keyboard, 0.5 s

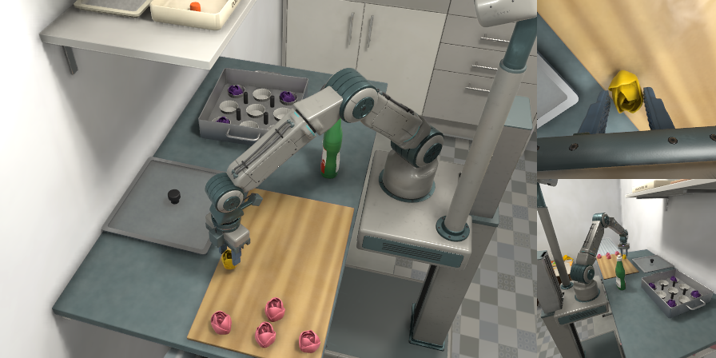R -101 1077 819, 0 100 0, 70 0 -72, 40. Base. Camera 2118, 0 70 71, 100 0 0

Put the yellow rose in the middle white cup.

> d8 r52 w87 x1
